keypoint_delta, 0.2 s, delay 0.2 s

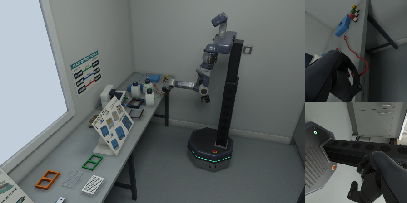R 578 1278 2187, -30 71 -64, 93 6 -36, 13, tips 17 27 106, 17 67 108, 6 43 74, -10 41 66, -22 39 60. L 117 1057 1998, -20 98 9, 18 13 -98, 0, tips 18 -39 107, 19 -53 108, 7 -44 68, -10 -42 60, -22 -41 54. Base. Camera 1906, -1 49 87, 100 2 0

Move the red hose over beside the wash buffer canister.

R500500500504500498496500502t500500500i500500500m500500500r500500500l501500499 L507541493504501490503501499t500496497i501504497m500500500r500500500l501501500 B500500500
